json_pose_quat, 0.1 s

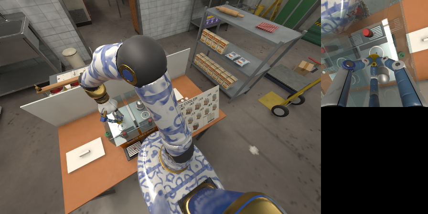R 365 181 318, -23 -6 -97, 74 64 -21, 9, tips 0 -13 146, 10 5 145, -13 6 145. Base. Camera 1 117 879, 47 -27 -84, -49 -87 0
{"arm": {"position": [0.365, 0.181, 0.318], "rotation": [0.092, -0.419, -0.900, 0.074], "gripper": 0.009, "thumb": [0.000, -0.013, 0.146], "index": [0.010, 0.005, 0.145], "middle": [-0.013, 0.006, 0.145]}, "base": [0.000, 0.000, 0.000]}

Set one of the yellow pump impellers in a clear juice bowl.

{"arm": {"position": [0.365, 0.182, 0.304], "rotation": [0.087, -0.419, -0.901, 0.066], "gripper": 0.000, "thumb": [0.000, -0.008, 0.144], "index": [0.008, 0.005, 0.145], "middle": [-0.008, 0.001, 0.142]}}
